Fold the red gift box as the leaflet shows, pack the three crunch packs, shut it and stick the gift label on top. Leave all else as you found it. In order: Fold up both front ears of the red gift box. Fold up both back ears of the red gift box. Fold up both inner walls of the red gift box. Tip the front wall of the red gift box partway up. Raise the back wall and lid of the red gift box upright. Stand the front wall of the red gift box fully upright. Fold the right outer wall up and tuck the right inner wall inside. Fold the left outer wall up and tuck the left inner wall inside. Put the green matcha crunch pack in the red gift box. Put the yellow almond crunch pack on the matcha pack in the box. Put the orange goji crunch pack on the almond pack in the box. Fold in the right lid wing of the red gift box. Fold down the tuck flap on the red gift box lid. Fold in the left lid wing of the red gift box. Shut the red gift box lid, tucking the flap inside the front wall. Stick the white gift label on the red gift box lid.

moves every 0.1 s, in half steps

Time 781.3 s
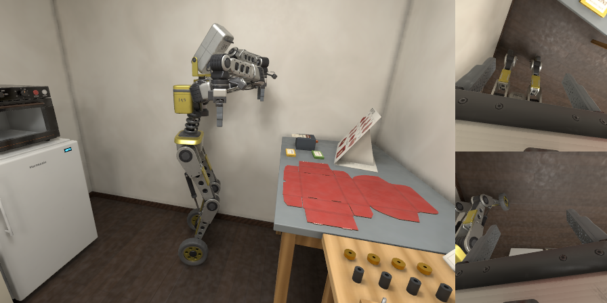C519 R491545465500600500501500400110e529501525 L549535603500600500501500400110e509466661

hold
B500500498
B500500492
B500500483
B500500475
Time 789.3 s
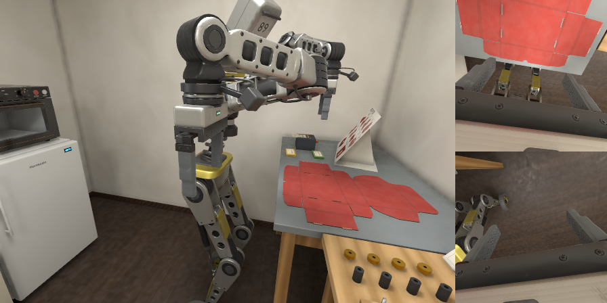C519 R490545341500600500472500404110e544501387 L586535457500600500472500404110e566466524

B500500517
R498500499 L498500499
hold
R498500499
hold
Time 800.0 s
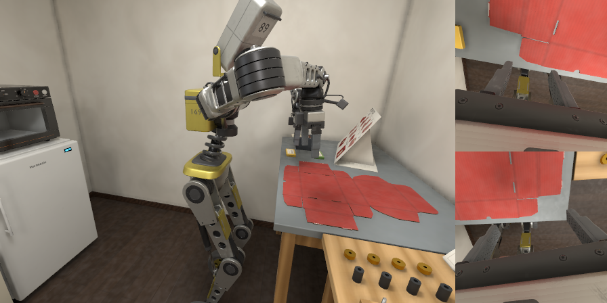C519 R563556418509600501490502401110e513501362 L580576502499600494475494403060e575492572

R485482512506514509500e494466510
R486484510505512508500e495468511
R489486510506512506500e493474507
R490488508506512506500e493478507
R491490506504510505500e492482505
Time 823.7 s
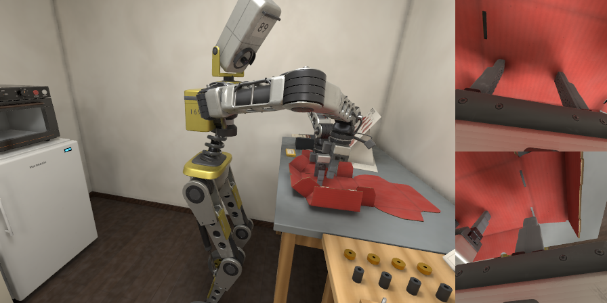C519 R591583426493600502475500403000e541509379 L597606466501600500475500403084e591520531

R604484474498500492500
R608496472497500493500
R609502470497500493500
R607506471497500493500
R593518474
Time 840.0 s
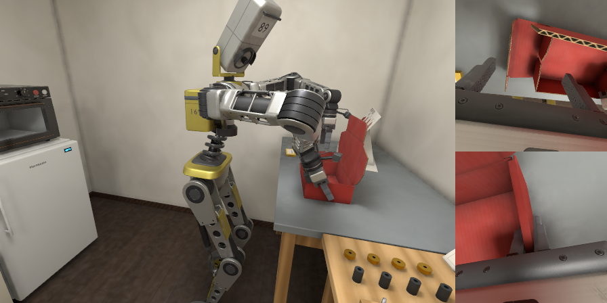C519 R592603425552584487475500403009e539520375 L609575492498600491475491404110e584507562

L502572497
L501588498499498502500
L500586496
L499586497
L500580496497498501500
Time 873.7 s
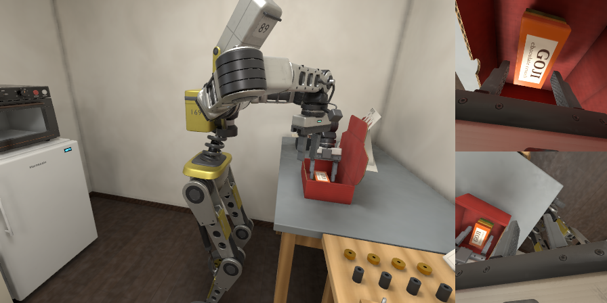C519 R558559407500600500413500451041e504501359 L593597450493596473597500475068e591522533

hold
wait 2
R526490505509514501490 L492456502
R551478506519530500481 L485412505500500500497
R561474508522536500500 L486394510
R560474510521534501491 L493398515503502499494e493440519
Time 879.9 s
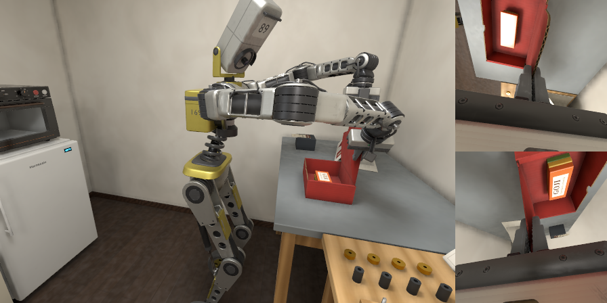C519 R610566430517577562403500526007e534515371 L618541455495599484596500473002e586498527

L500500500500498500538
R500506500
R500514500
R500514500
hold
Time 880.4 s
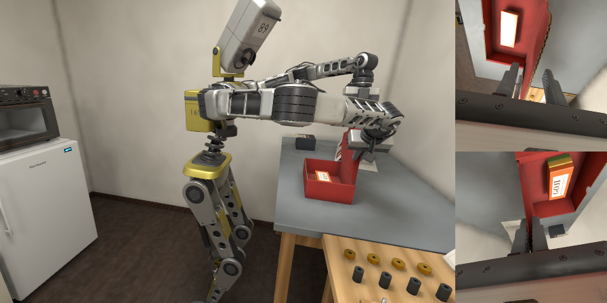C519 R610567430517576562403501525006e534516371 L618541455495599483597500474040e586498527

hold
hold
L480490506500500500510
L457484511e496478533
L454488513
L459502512
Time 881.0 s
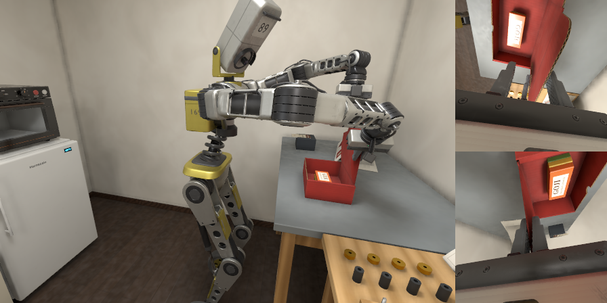C519 R610567430517576563403501525006e534516371 L611539457496599483597499474051e586495532

L463514509
R504514498 L463522509
L467532507501500503500
L472542506
L478546505
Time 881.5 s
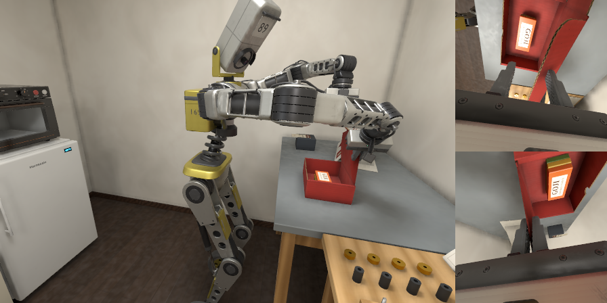C519 R610567430517576563403501524006e534516371 L602544459497598483597498474051e586495538

R506514499 L483550504
L486548503
L486542507501500503478
L475516531497500505500
L468492560493500507485
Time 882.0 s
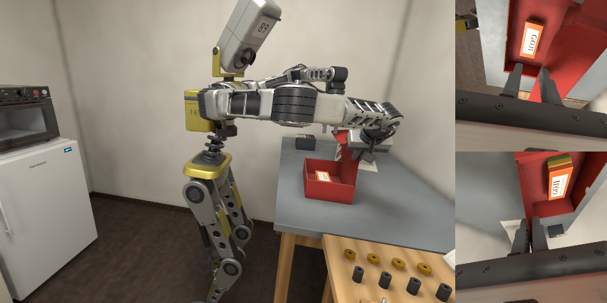C519 R610567430517576563403501525006e534516371 L597552462496598482597499474029e587499544

L493480581491500506500e481498592
L524480584491500503491e478506590
L542482586491500503500
L546484584491500503492
L556486569491500503500
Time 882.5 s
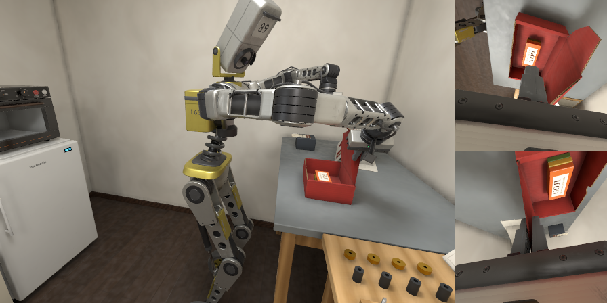C519 R610567430517576563403501525006e534516371 L602547485493596473597500475000e581502567

L564492548493500503500
L576500518493500503500
L588508492493500503500
L595512478494500501500
L594518475494500501500
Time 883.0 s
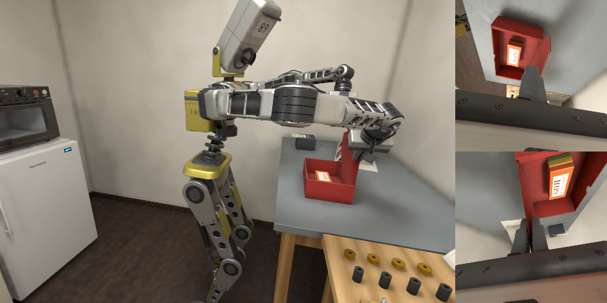C519 R610567430517576563403501525006e534516371 L623547489490594466597501474000e584506563

L572538480496500500500e520514451
L545562489
L521582497498500499500
L505590503
L484560511
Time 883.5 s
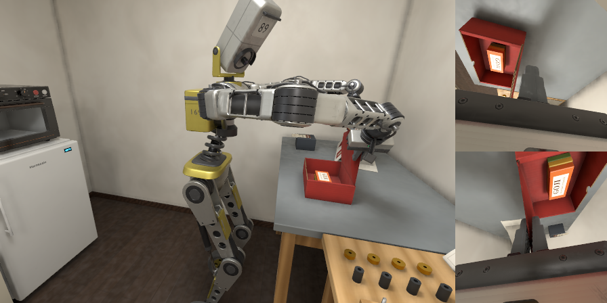C519 R610567430517576563403501525006e534516371 L633564487490593464597500474000e587514557

L469522516497500501510
L467502510493500500507
L474500500489500502521
L474500488488500504500
L476500478488500504527
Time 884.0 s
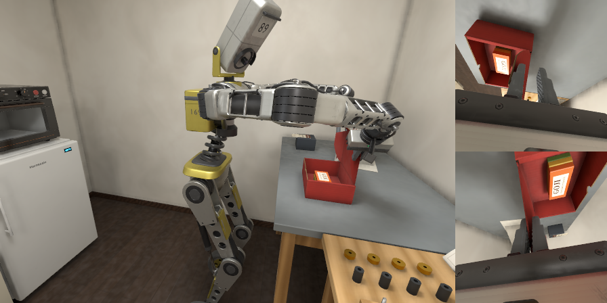C519 R610567430516576563403501525006e534516371 L626566488489590457597499474021e584516566

L476500468488500504500
L475500460487500506511
L479500455485500505500
L481500455485500505507
L490500453485500505500
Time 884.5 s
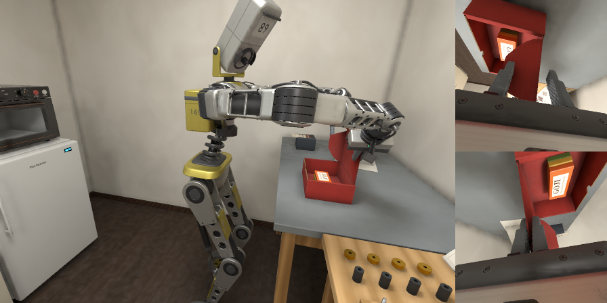C519 R610567430516576563403500525006e534516371 L620566479486584447597500474054e585519565

L498502456485500505489
L503502462486500503500
L507500471487500501480
L506500480492500502500
L505502484
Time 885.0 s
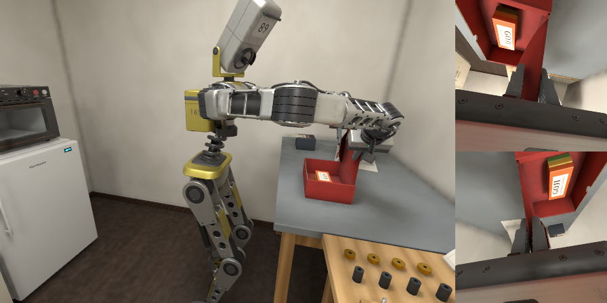C519 R610567430517576563403501525006e534516371 L620566470483577438596500474023e586523562

L505502489
hold
hold
L503500499500498500484
hold
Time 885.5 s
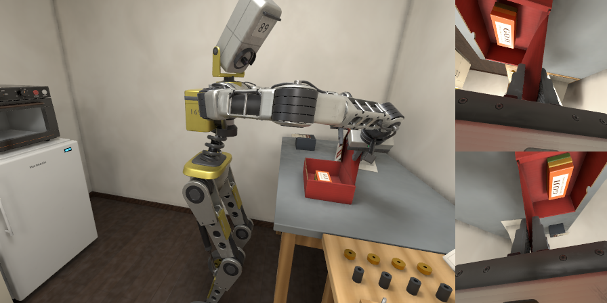C519 R610567430517576563403501525006e534516371 L621566469484577438597499474008e587523561

hold
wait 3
R500500500500500500500
hold
hold
hold
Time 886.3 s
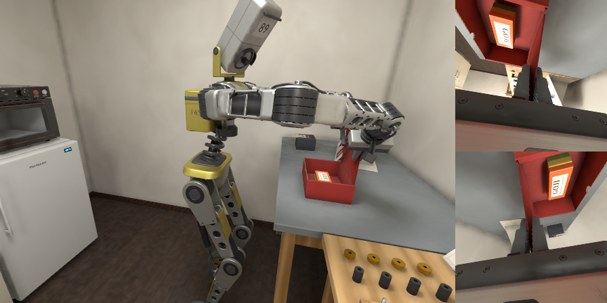C519 R610567430516576563403500524006e534516371 L621566469483577438596500474008e587523561

R502500501500500500510 L500500500500498500508
R502502501500500500508
hold
R501500498500502500500 L502502501500500500500
R494502487494502501529 L502502516506500499535
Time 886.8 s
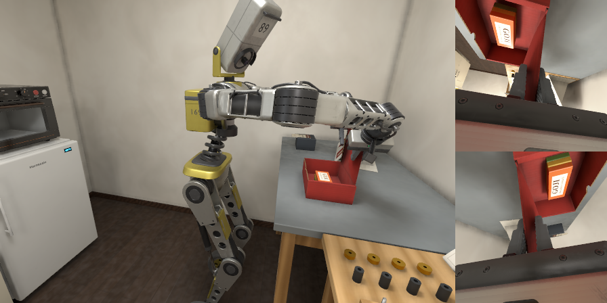C519 R610567430516576563403500525015e534516371 L621566469483577438597500474031e587523561

R478502460482504505500 L500502555518500495500
R463502438475500505525 L500492581526500493500
R461500435474488500500 L505472577529500492493
R463504443476476497507 L505450555527500496491
R463510457478466490500e479484489 L495426530524500499500
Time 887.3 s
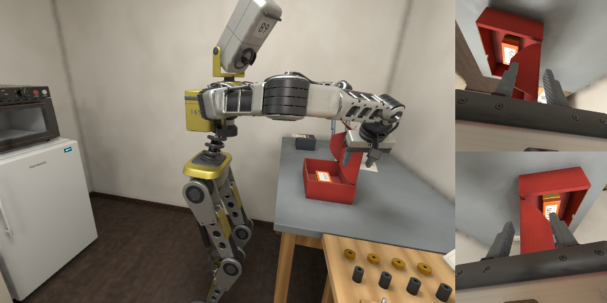C519 R601568416511588547401505514058e528512367 L621559486488589457597501474042e584515567

R462514471481458485510e477490488 L485410512523500498500
R460514481483452482500 L481408500523502498500
R458516485481448481510 L483422482517502499500
R458516487481446481500 L484448454509500501500
R462516490483446482509 L484470428502500501497e510470440
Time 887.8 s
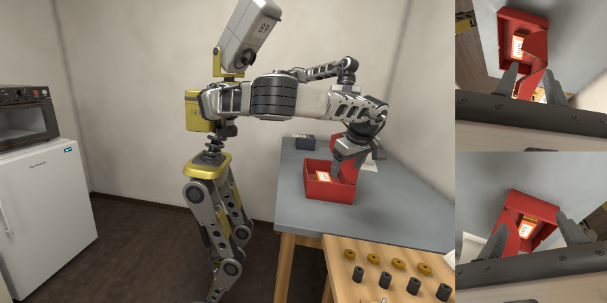C519 R590571411508593536408521466088e521511363 L617539480488595470597504474042e585502558

R465520492485448483500 L485486409499500502500
R470524495485446483506 L487492399496500502500
R476526501484446485500 L486496396
R481530504484446488503 L487496399494500501500
R487534509483446489500e511500505 L487496399
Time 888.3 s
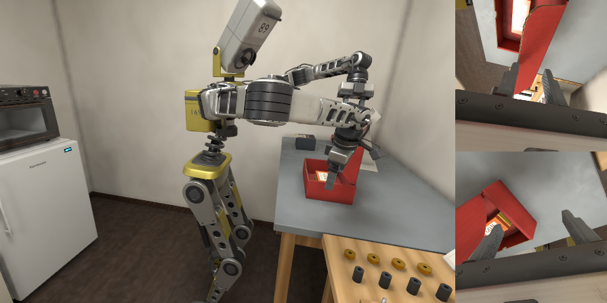C519 R583579410506597525440524423096e518513361 L613537453486594467596505474039e587499536

R491536513483444489504 L486498396496500502497
R495536516485444490500 L486498396496500502500
R497532512488454492500 L489498414
R498518506493474496500 L494496453
L499498487498498499500
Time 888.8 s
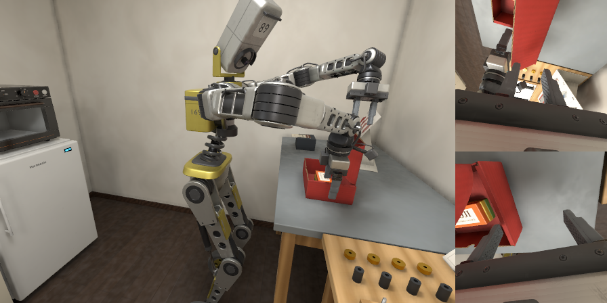C519 R582586413505598517475518405100e523515363 L610537433485593466596506474036e584500514

hold
L502500501498500499500
L500500500
hold
hold
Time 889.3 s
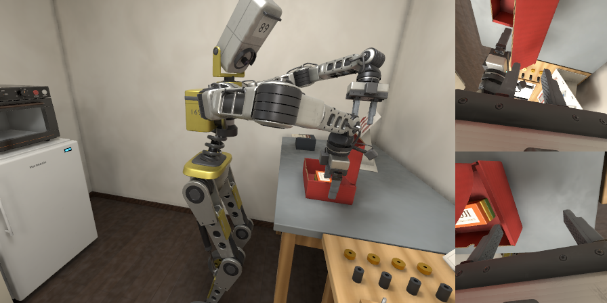C519 R582586413504598517475518405100e523515363 L610537433486593465596505474036e584500515

R504514500
R507532500500502500500 L500502500500500500504
R504544500 L503518499
R503546499 L503534499
R499534497 L484536506501502506500
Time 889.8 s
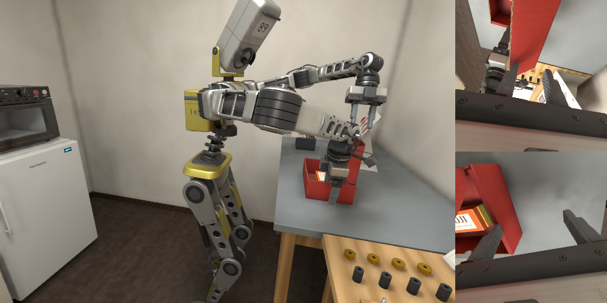C519 R583591414506598520475521405101e524518364 L610541433486593465596505474040e585501515

L467532510502502508504
L458534513503500509500
R498530496 L454540513502500511508
L456548512504500512500
L462554511504500512508e507518519
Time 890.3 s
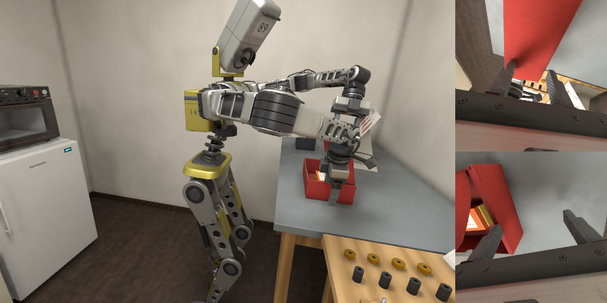C519 R584591414507597522475523406100e523519363 L597551437477592468595515474060e588506522

Re520494513 L467560510503500509500
L474558507501500503508
L480546506498502489500
R498530496487502506500 L486530503495502478495
L488524504494500472500
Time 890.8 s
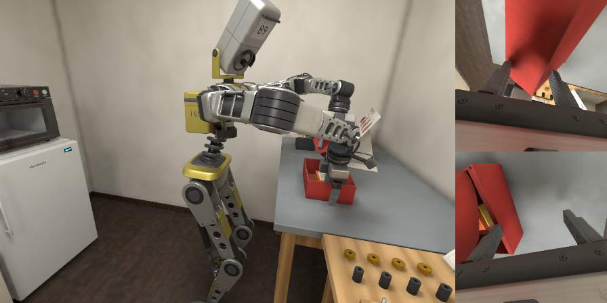C519 R584591414507597522475523406100e523518363 L590562439484593466596507473063e589509528

L491522503492500471500e499474523
Re520502510 L493522503491500470500
R499530497 L496522502492500469495
L496522502493500470500
L497522501493500470494
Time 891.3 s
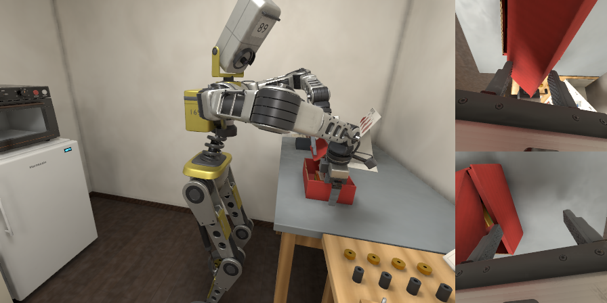C519 R584591414507597522475523406100e523517363 L587567440510590458594478474054e588503533

L499520502492500471500
L499520502492500471497
L502518501492500471500
L503518499494500472497
L503518499495500475500
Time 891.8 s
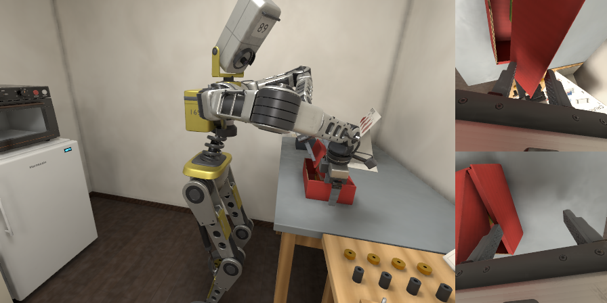C519 R584591414507597522475523406100e523517363 L586571440533581452585452477048e587500531

L502520501494500477497
L502520501494500477500e502512482
L503518499495498475497
L503522499495498478500
L503526499496500481497
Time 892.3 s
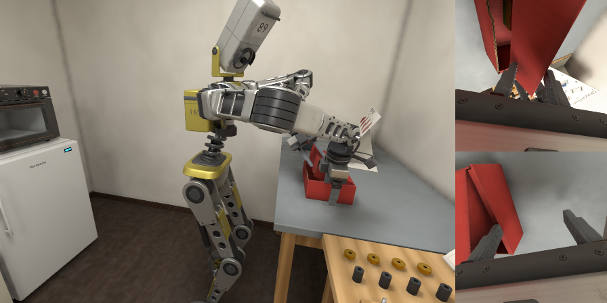C519 R584591414507597522475523406100e523517363 L583576441548570448573435480044e588504527

L502528501
L500526500502498501495
L503524499504498512500
L503520499504500517500
L506512499502500511500
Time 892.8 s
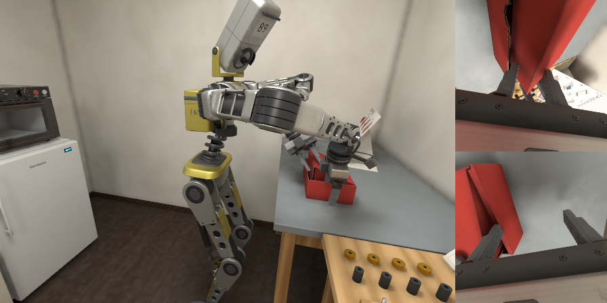C519 R584591414507597522475523406100e523517363 L581580441545572448576438479040e589508526

hold
L508504498502498501500
hold
hold
hold
L496514502503500509530
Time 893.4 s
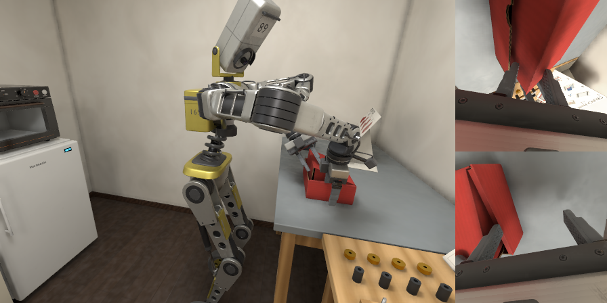C519 R584591414507597522475523406100e523517363 L581581441544573448577439479040e589508526

L484524506507500519534
L481528507508500524500e501502503
L486528503506500523500e500502500
L492530502505500518500
L496530502504500512500
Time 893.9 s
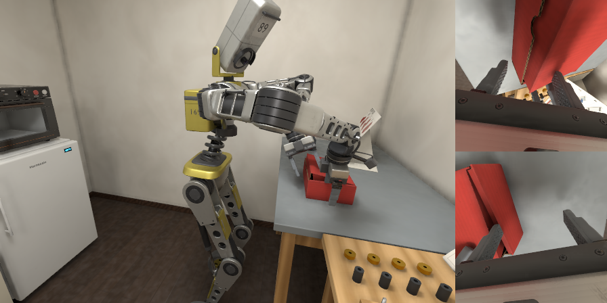C519 R584591414507597522475523406100e523517363 L577587443531583453586455476074e589510526

L499532502502500508500
L502532501
L504520500
hold
L503506499502500501500
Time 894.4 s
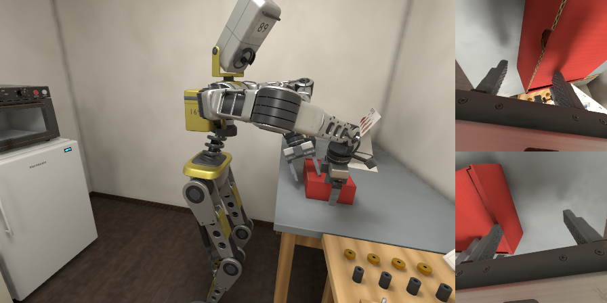C519 R584591414507597522475523406100e523517363 L577592443528584453587457476074e590513526

hold
R496524495 L506500502
R497496491 L516474508505500508500
R494462487 L530440517509498513500
R496430488 L532420521509498515500e487424539
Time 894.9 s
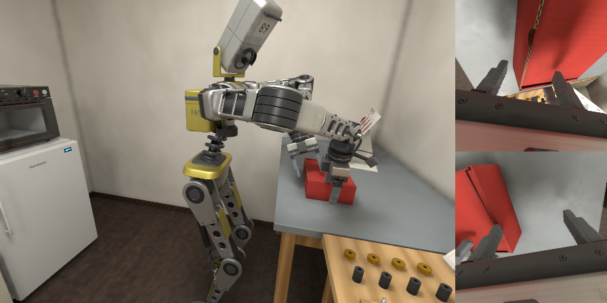C519 R583588412505598519474520405100e523516363 L580587445524586456589462475074e589507530

R495422490 L526422519507498514500e485434538
R497452493 L517452511
L505486503502500504500
hold
L500502500
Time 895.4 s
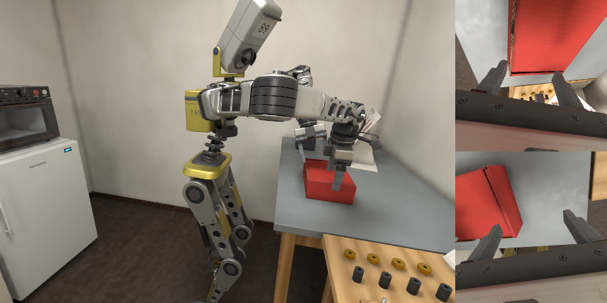C519 R583578411505598517474517405100e521511363 L583576447518589459592469474074e587499535

B499500501
B495500510
B488500527
B480499545
B474499557
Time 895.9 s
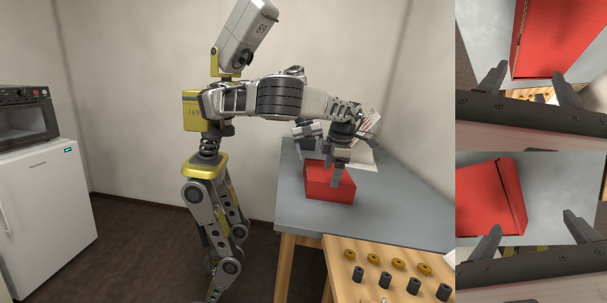C519 R584578417503598517479517404100e525511367 L582576453521590461593469479074e579499543

R499500502 L499500502 B472499560
B474499554
R502500501 B481499542
R501500498 B490499524
R502502497
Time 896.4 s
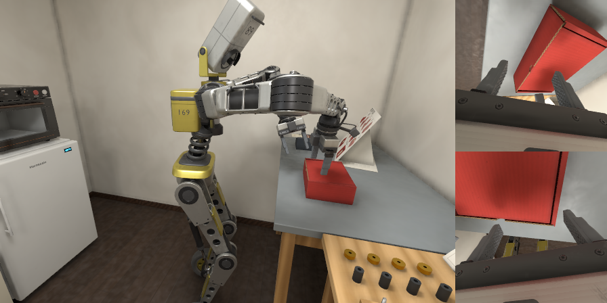C519 R582577439500599517498517401100e534511377 L573576474528589465595469497074e556499560

L502502497
hold
hold
hold
hold
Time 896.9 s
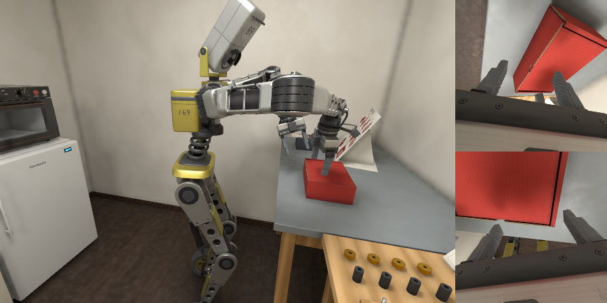C519 R582578438500598517498517402100e534511376 L574576474528589465595469497074e557499559

R504498493505524508487 L510500544504502498496
R509496487512548515475 L516498589508502495492
R511496483512556518500 L521498608509502494500
R509496482512558518487 L520498606509502494495e459492583
R512496481514558519500 L520498606509504494500e453492577
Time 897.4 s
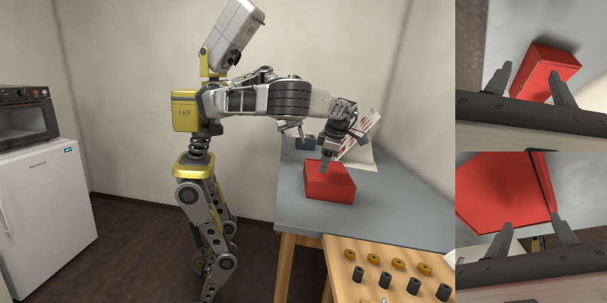C519 R585577434497596528453523415062e531513374 L578575497532590470593465493061e550498576

R512494481515558517488 L520498606510504492496
R512494484514556516500 L520500606510502492500
R512496484512556518487e485498490 L520500606509502494496
R512496484512556518500 L520498606509502494500e438534574
R514494483512556518488 L522498607510502495495e436540570
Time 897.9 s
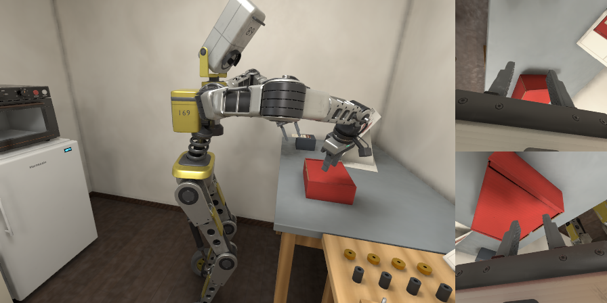C519 R588575430500591541414520454026e527513371 L584575526537590476591460488048e534502598

R514494483514558519500 L522498607510502495500e435538560
R513498480514558519487 L520498606509502494496e433546552
R515494481514556516500 L520498606510502492500
R514494483514556516488 L522498607512502493496
R515496481512556518500 L520498606510502495500
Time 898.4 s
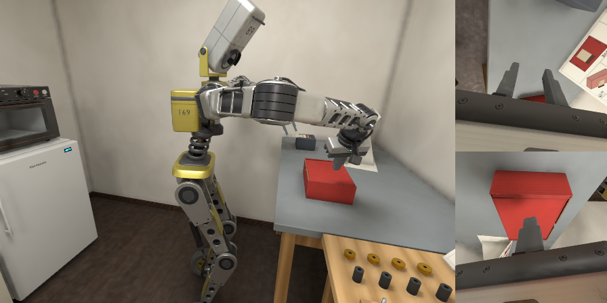C519 R592574425510586550400507507000e522514368 L589574554542589484588456482040e516512611

R515496481511552516500 L520498606509502494496
R509498489508534510500 L521502604508502491500
R502498497 L521508604508502488500
L521516601502502482500
L520524598495500475500
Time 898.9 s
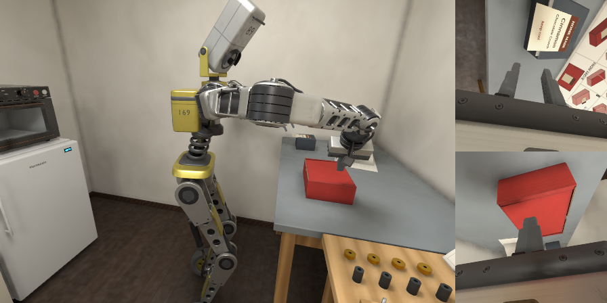C519 R593573423514585551404500527000e520515366 L595576582552584486582446479036e502519616

L518528597492500471500
L515528591494500472500
L511518557497500482500
L504506519
L502500501
